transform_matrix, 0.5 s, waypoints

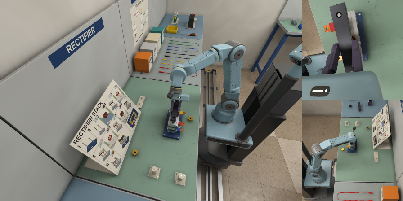R 444 300 1037, 0 56 -83, 100 -1 0, 27. Base. Camera 412 861 1684, 19 -66 -73, -97 -24 -3
matrix: 0.011 1.000 0.003 0.444 0.830 -0.011 0.558 0.300 0.558 -0.003 -0.830 1.037; gripper: 0.027
base: 0.000 0.000 0.000

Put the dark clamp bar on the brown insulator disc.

matrix: 0.011 1.000 0.003 0.443 0.830 -0.011 0.558 0.300 0.558 -0.004 -0.830 1.031; gripper: 0.000
